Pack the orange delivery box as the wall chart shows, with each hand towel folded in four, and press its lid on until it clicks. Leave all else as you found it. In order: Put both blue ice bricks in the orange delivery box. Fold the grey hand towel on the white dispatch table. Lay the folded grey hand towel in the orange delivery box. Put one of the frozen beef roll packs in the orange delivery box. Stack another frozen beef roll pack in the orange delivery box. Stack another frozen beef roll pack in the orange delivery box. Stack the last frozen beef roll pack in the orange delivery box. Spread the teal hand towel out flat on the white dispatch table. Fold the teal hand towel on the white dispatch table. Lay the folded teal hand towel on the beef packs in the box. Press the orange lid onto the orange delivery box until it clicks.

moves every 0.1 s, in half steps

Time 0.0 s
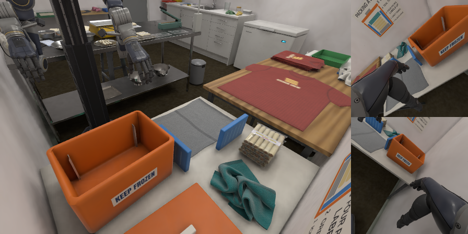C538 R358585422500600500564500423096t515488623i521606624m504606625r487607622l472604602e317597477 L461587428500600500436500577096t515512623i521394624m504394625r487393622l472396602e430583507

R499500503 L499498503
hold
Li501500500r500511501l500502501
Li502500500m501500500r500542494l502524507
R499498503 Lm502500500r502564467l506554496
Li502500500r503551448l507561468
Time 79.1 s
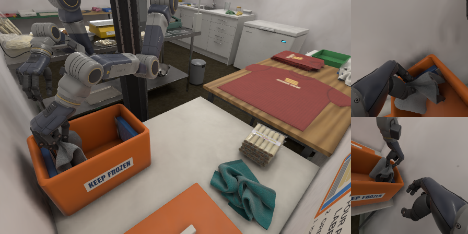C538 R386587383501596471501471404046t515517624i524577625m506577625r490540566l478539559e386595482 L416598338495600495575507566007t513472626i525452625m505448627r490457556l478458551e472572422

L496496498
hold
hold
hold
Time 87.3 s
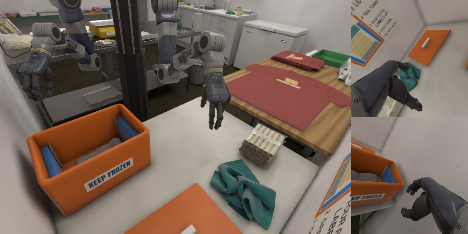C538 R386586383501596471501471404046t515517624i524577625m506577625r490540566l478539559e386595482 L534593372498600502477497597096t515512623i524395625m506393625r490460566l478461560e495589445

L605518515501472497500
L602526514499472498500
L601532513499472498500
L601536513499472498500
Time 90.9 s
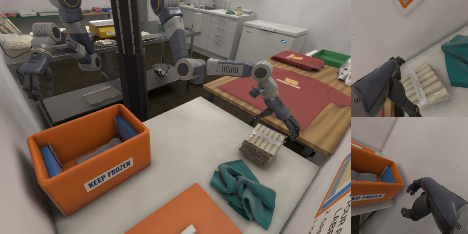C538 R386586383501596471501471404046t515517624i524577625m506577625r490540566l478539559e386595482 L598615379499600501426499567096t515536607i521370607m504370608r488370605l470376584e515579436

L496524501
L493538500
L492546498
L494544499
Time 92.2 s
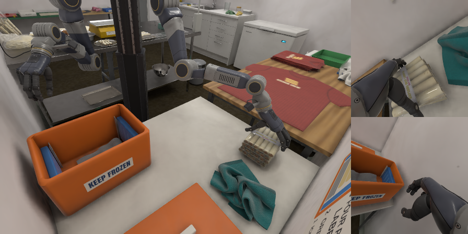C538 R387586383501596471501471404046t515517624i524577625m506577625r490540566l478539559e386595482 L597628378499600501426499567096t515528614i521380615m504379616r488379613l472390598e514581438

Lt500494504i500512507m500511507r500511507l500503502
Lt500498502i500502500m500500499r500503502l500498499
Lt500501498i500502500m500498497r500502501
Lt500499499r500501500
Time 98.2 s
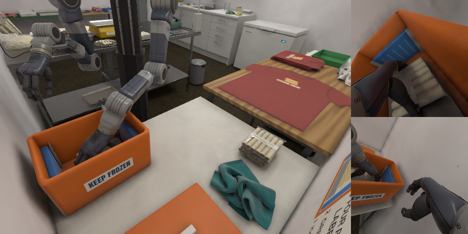C538 R386587383501596471501471404046t515517624i524577625m506577625r490540566l478539559e386595482 L434636353501600501576498565096t515523618i521385620m504386622r488385617l472395602e479587440

L499516503t498485504i500509503r500504501
Lt499489504i500504501m500503499r500500499l499496497
L501498502t499500499i500493495m500496495r500494496l499488491
L501498502t500507496i500491493m500490493r500490493l499485487
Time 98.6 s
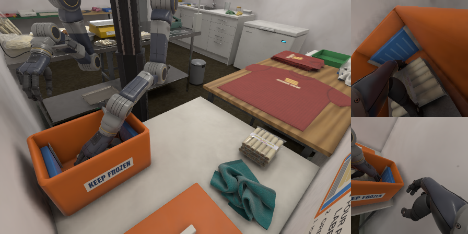C538 R386587383501596471501471404046t515517624i524577625m506577625r490540566l478539559e386595482 L434637353501600501576499565096t515523617i521382617m504383618r488381614l471387596e479587440

L501498502t500510493i500490492m500492494
Lt497509494i500495495m500492494r500494495
Lt500503497m500496497l499496496
Lt501501499
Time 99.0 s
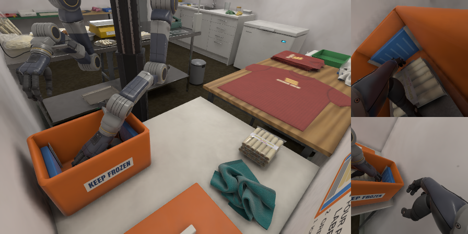C538 R386587383501596471501471404046t515517624i524577625m506577625r490540566l478539559e386595482 L433637353501600501576499565096t514532611i521375611m504374612r488373608l471380589e479587440

Lt502500499
hold
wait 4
L502500503
hold
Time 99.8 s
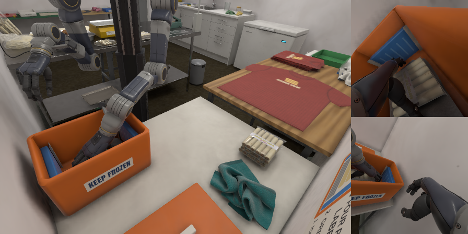C538 R386587383501596471501471404046t515517624i524577625m506577625r490540566l478539559e386595482 L434637353501600501576499565096t515532610i521375611m504374612r488373608l470378587e480587440

hold
hold
L501486502
L501470502
L501450502
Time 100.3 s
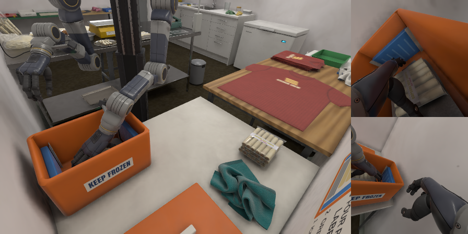C538 R386587383501596471501471404046t515517624i524577625m506577625r490540566l478539559e386595482 L434634353501600501576499565096t515532610i521375611m504374612r488373608l470378587e480587440

L501430502
L507414503500496500500
L517408504500490500500
L535416506502484499500
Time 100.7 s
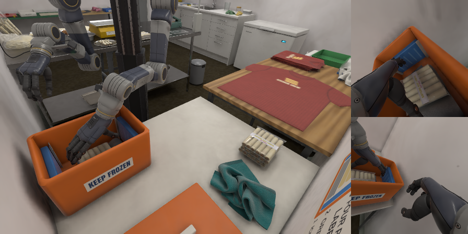C538 R386587383501596471501471404046t515517624i524577625m506577625r490540566l478539559e386595482 L435617353501600500574499567096t515532610i521375611m504374612r488373608l470378587e480586439

L554428510502478499500
L574444514501474502500
L590456518501472502500t500504496i500495496m500496496r500496496l499497496e509510518
L597462518500470500500
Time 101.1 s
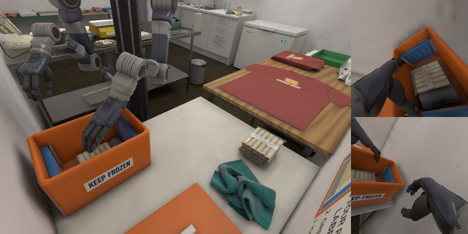C538 R386587383501596471501471404046t515517624i524577625m506577625r490540566l478539559e386595482 L451604356500600501560499580096t515533610i521374610m504373611r488372607l470378587e482588441

L599468517502470499500
L602476517502470499500i500499499
L605484518500470500500
L605494518500470500500
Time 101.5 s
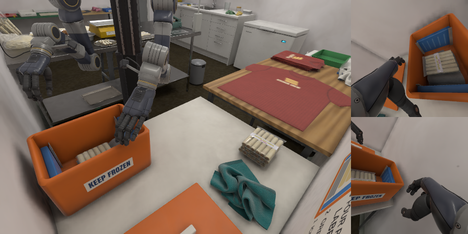C538 R386587383501596471501471404046t515517624i524577625m506577625r490540566l478539559e386595482 L473598359500600501539499592096t515536607i521370607m504370608r488369604l470377585e485590445

L605504518502470499500
L605512518501470497500
L603518519499472498500
L603520519500472500500
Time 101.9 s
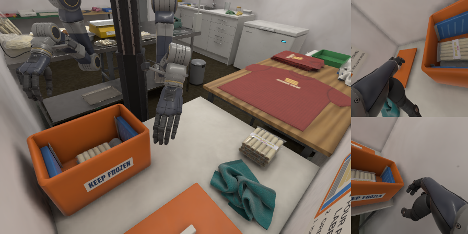C538 R386586383501596471501471404046t515517624i524577625m506577625r490540566l478539559e386595482 L497601363500600501517499598096t515536607i521370607m504370608r488369604l470377585e489591450

L603520519502470499500
L604522516500470500500
L602522517500470500500
L602522517499470498500
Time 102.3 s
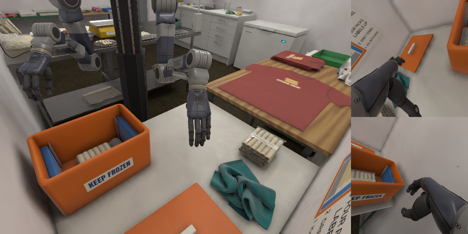C538 R386586383501596471501471404046t515517624i524577625m506577625r490540566l478539559e386595482 L520606366499600502494498600096t515536607i521370607m504370608r488369604l470377585e491592451

L603520519499470498500
L603520519500470500500
L602520517500470500500
L602522517501470497500
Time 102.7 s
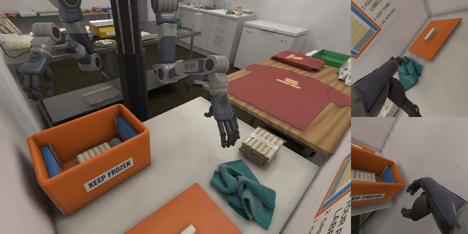C538 R386586383501596471501471404046t515517624i524577625m506577625r490540566l478539559e386595482 L542611370498600501472498596096t515536607i521370607m504370608r488369604l470377585e494591449

L603522519501470497500
L603520519499470498500
L602520517499470498500
L602520517499470498500
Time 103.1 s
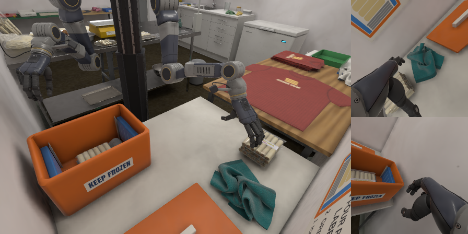C538 R386586383501596471501471404046t515517624i524577625m506577625r490540566l478539559e386595482 L566616374499600501450498587096t515536607i521370607m504370608r488369604l470377585e500588445

L602520517499470498500
L597520518500470500500
L592518517500474500500
L578514514501478497500
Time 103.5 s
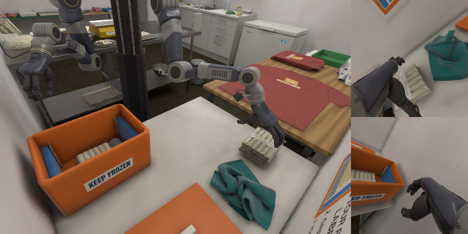C538 R386586383501596471501471404046t515517624i524577625m506577625r490540566l478539559e386595482 L588621377498600501433498574096t515536607i521370607m504370608r488369604l470377585e509583439

L560510511501482497500
L536506508499488498500
L519502507499494498500
L507498503
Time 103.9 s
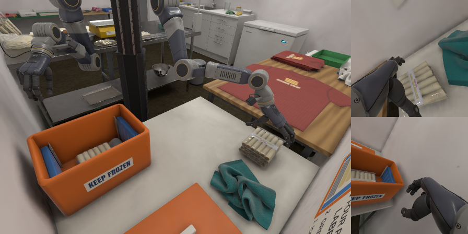C538 R387586383501596471501471404046t515517624i524577625m506577625r490540566l478539559e386595482 L597623379498600501426498567096t515536607i521370607m504370608r488369604l470377585e514580437

hold
hold
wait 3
L497498502500498500500
hold
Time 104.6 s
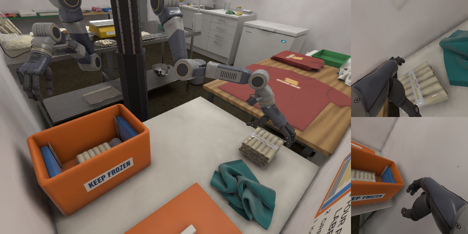C538 R387586383501596471501471404046t515517624i524577625m506577625r490540566l478539559e386595482 L598623379499600501425498567096t515536607i521370607m504370608r488369604l470377585e514580437

L496498501
hold
hold
L497508502500504500500
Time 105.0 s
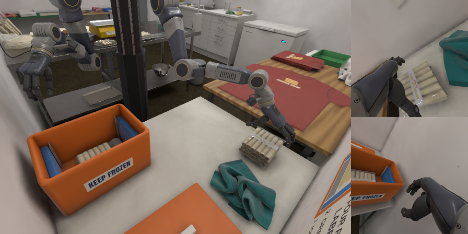C538 R386586383501596471501471404046t515517624i524577625m506577625r490540566l478539559e386595482 L597623379499600501425498566096t515536607i521370607m504370608r488369604l470377585e514580437

L497520502500510500500
L497534502499512498500
L497542502499510498500
L496534501
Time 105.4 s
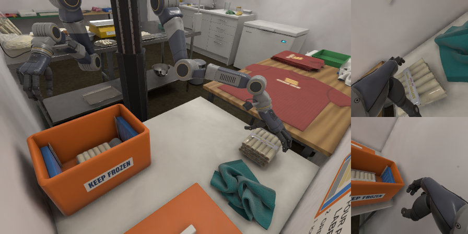C538 R387586383501596471501471404046t515517624i524577625m506577625r490540566l478539559e386595482 L597630379499600501430498572096t515536607i521370607m504370608r488369604l470377585e515580438

L496520501
L497508502
hold
hold
Lt500494506i500508507m500508507r500508507l502508509
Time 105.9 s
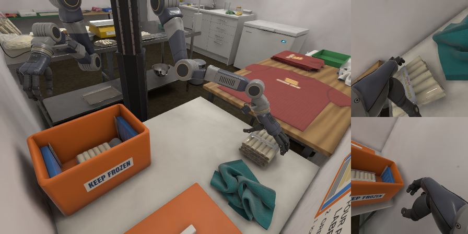C538 R386586383501596471501471404046t515517624i524577625m506577625r490540566l478539559e386595482 L597633379499600501431499572096t515536607i521370607m504370608r488369604l470377585e515581439

Lt500488510i500512510m500512510r500512510l502511511
Li500512510m500512510r500511509l501512511
Lt500491506i500513509m500512509r500512508l500505504
Lt500495503m500508505r500511507l500505503
